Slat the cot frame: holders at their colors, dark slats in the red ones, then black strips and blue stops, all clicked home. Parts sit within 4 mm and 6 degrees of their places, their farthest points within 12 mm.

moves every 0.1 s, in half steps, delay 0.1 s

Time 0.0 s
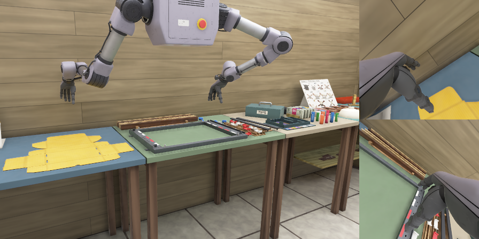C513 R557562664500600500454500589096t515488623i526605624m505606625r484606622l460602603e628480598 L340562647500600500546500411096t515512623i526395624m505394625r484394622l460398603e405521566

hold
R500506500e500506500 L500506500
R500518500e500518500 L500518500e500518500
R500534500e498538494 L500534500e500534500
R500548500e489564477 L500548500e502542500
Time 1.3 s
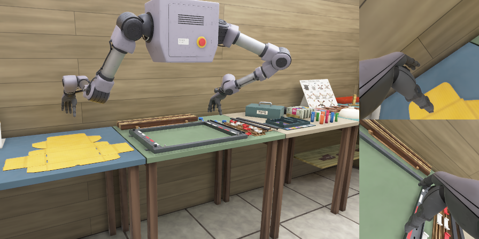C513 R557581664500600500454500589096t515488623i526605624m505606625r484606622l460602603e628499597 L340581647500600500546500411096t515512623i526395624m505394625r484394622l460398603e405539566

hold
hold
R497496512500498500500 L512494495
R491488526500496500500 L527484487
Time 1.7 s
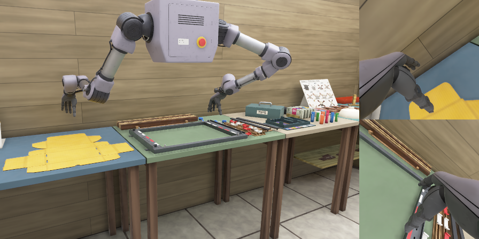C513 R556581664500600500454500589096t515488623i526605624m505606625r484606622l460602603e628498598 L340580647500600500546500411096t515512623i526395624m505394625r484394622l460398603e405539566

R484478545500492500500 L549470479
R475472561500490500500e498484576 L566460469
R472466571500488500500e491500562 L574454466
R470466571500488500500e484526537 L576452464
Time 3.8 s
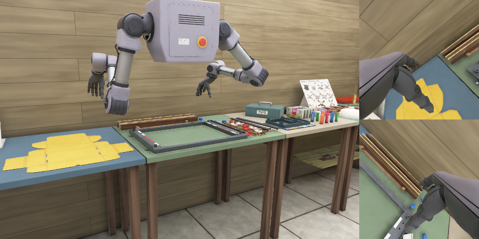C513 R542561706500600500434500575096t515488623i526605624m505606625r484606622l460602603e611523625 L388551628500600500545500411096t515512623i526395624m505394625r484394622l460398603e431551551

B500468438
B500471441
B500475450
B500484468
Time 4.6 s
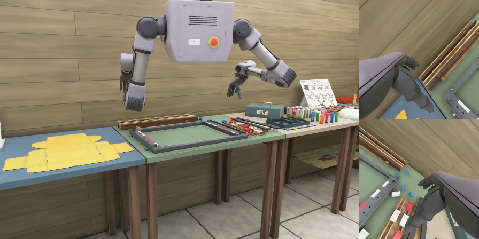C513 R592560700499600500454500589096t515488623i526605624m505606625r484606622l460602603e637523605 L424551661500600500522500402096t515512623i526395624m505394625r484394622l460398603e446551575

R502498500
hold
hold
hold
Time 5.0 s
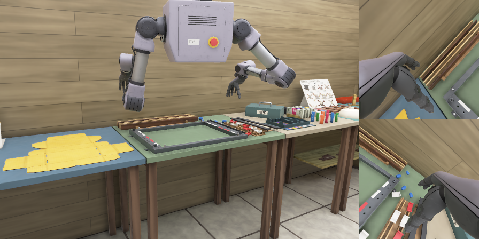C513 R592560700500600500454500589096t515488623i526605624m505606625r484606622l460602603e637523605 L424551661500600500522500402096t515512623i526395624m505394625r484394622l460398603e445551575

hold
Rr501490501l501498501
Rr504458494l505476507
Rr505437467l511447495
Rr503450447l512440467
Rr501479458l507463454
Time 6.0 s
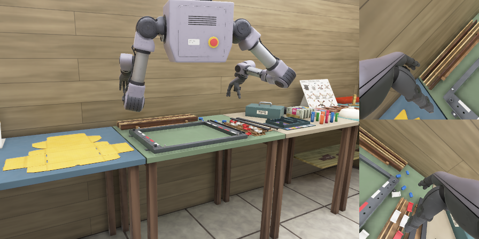C513 R592560700500600500454500589096t515488623i526605624m505606625r489539570l473538563e637523605 L424551661500600500522500402096t515512623i526395624m505394625r484394622l460398603e445551575

hold
hold
R506516500t500502501i500498501m500498500
R512534503t500505501i499495501m500494500
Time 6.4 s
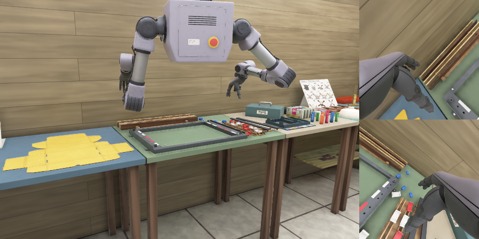C513 R592560700500600500454500589096t515488623i526605624m505606625r489540567l473538560e637523605 L424551661500600500522500402096t515512623i526395624m505394625r484394622l460398603e445551575

R522560503502500500500t500508501i499492501m500491500
R528582505504500502500t500510501i499491500m500490500
R532592504t500510500i499490500m500490500
R534596506502498502500t500511500i499490500m500490500
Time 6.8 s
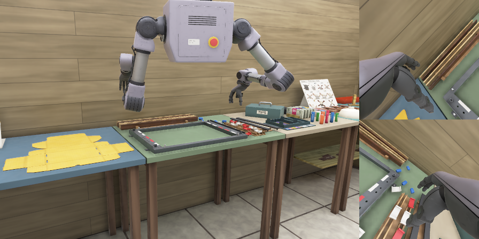C513 R597574701499600501454499589082t515498625i525595626m505596625r489540567l473538560e634527602 L424551661500600500522500402096t515512623i526395624m505394625r484394622l460398603e445551575

R534594506t500511500i499490500m500489500
R532588506504500500500t500502500i500496500m500493500
R524570503t500512500i500496500m500495500r500500498l500500499
R516546503t500501500i500499500m500499500r500500499
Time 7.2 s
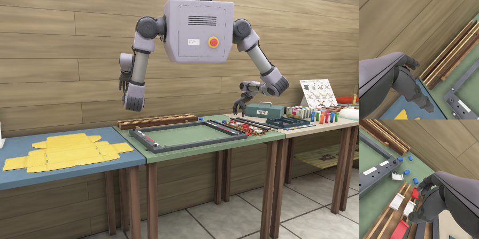C513 R604594702498600502453497588062t515508625i524585626m505584625r489540566l473538560e627533600 L424551661500600500522500402096t515512623i526395624m505394625r484394622l460398603e445551575

R510522503t500503500i500496500m500497500
Rt500506499i500496499m500495499
Rt501524496i499489499m500488498r500500498l500500498
Rt499500500i500499500m500499500r500500501l500500501
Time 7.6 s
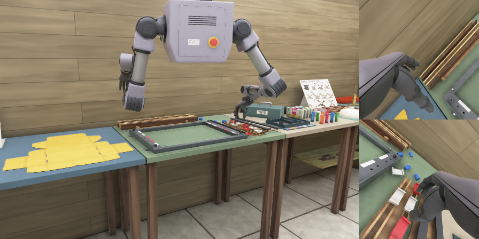C513 R605598702498600503453497588049t515516624i524580625m505580625r489540565l473538559e625535601 L424551661500600500522500402096t515512623i526395624m505394625r484394622l460398603e445551575

Rt500493501m500503501r500500501l500500501
hold
Rt500495500
hold
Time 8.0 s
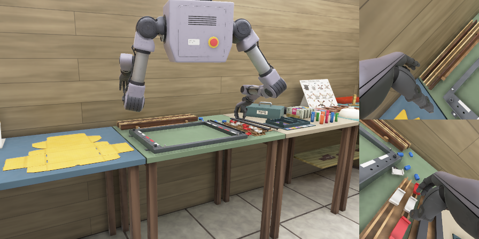C513 R605598702498600503453497588051t515514625i523580625m505580625r489540566l473538560e625535601 L424551661500600500522500402096t515512623i526395624m505394625r484394622l460398603e445551575

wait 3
R498510502
R498520502
R496534504502500500500
R498538504
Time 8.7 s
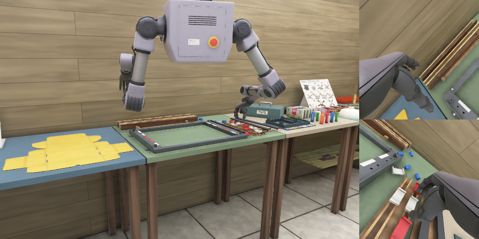C513 R605600702498600503453497588052t515513624i523580625m505580625r489540566l473538560e623537601 L424551661500600500522500402096t515512623i526395624m505394625r484394622l460398603e445551575

R498534502
R500522500
R500510502
hold
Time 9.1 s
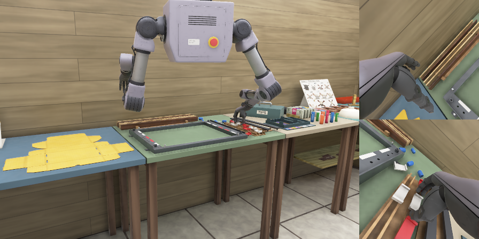C513 R604607703498600504453496588052t515513624i523580625m505580625r489540566l473538560e619539602 L424551661500600500522500402096t515512623i526395624m505394625r484394622l460398603e445551575

hold
hold
Rt500503500i500498500m500498500
Rt500506500i500495500m500495500
Rm500495500
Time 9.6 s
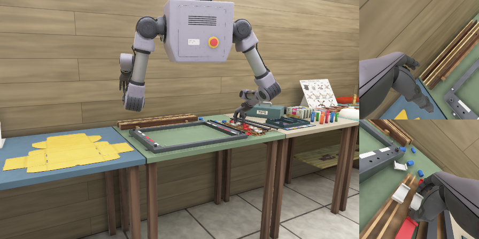C513 R604607703498600504453496588051t515514624i523580625m505580625r489540566l473538560e618540602 L424551661500600500522500402096t515512623i526395624m505394625r484394622l460398603e445551575

Rt500505500i500495500m500495500
Rt501500500i500499500m500499500
Rt501517497i499492499m500493498r500500499l500500499
Rt503533491i499484497m500485495r500500497l500500497
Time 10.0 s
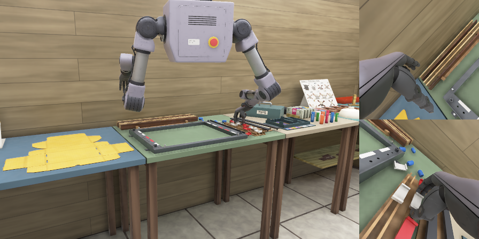C513 R604607703498600504453496588044t515517624i523576625m505576626r489540566l473538560e618540602 L424551661500600500522500402096t515512623i526395624m505394625r484394622l460398603e445551575

Rt504544483i498478494m500479492
R500498500r500500497l500500497
R500490500t505543483i498476493m500477492r500500497l500500498
R498476500l500500498
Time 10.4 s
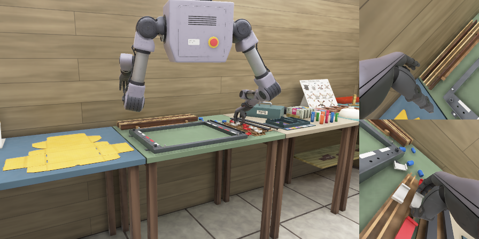C513 R604607703498600504453496588040t514520624i523575625m505575625r489540563l473538556e619539602 L424551661500600500522500402096t515512623i526395624m505394625r484394622l460398603e445551575

R490450501r500500497l500500498
R476432503
R446440505t506544482r500501497l500501498
R417458508
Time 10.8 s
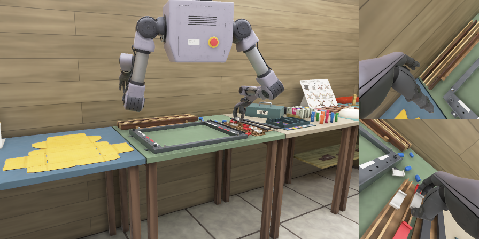C513 R602597703498600504453496588040t514520624i523574625m505575625r489540559l473538554e622537601 L424551661500600500522500402096t515512623i526395624m505394625r484394622l460398603e445551575

R397478511
R393492510r500501498l500501498
R393500510
R393504510
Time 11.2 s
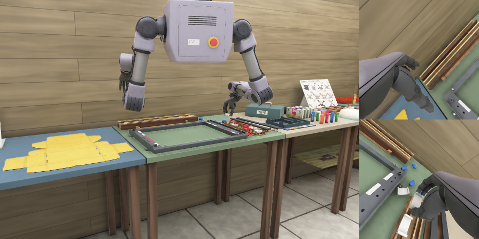C513 R583592705498600504453496588039t514520624i523574625m505575625r488541557l473539552e606546602 L424551661500600500522500402096t515512623i526395624m505394625r484394622l460398603e446551575

R399518509498500500500
R407532509
R436536507
R466534502
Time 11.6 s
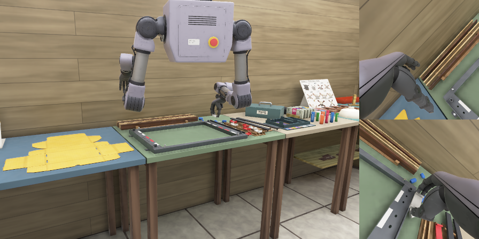C513 R561595707498600503453497588039t514520624i523574625m505575625r488542556l472539551e580552605 L424551661500600500522500402096t515512623i526395624m505394625r484394622l460398603e446551575

R486522499
hold
hold
R502500500
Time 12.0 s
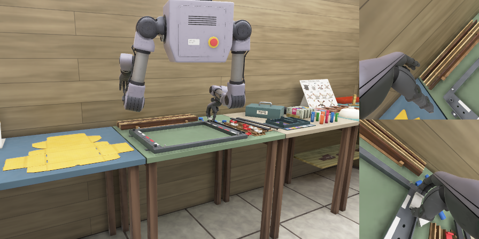C513 R556600707498600503453497588039t514520624i523574625m505575625r488542556l472539551e575552605 L424551661500600500522500402096t515512623i526395624m505394625r484394622l460398603e445551575

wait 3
Rt507544482r500501500l500501500
hold
hold
R500506500
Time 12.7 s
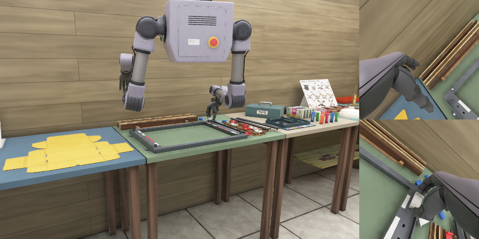C513 R556600707498600503453496588039t515520624i523574625m505574625r488543556l472540551e575553605 L424551661500600500522500402096t515512623i526395624m505394625r484394622l460398603e445551575

R500512500500502500500
R500518500498502502500
R500520502498502502500
R502520502
